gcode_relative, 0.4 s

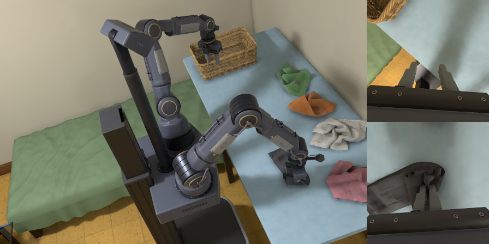R 469 -243 826, 3 12 -99, -24 -96 -12, 6. L 355 429 1039, 0 -1 -100, 65 -76 0, 44. Base. Camera 40 -1160 2201, 4 73 -68, 94 -25 -22

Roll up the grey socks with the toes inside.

T1 G91 G1 X-0.6 Y6.4 Z12.6 A-7.3 B1.5 C1.3 S4.8
T2 G91 G1 X0.1 Y-0.3 Z0.1
